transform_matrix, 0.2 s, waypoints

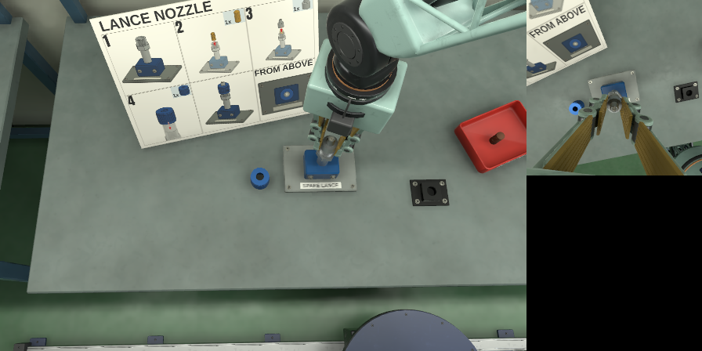R 564 338 167, 0 0 -100, -36 -93 0, 28. Camera 276 473 894, 30 -1 -96, -3 -100 0
matrix: 0.933 -0.361 -0.001 0.564 -0.361 -0.933 -0.001 0.338 0.000 0.001 -1.000 0.167; gripper: 0.028

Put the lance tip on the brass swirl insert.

matrix: 0.933 -0.361 0.001 0.564 -0.361 -0.933 0.000 0.338 0.001 0.000 -1.000 0.163; gripper: 0.022
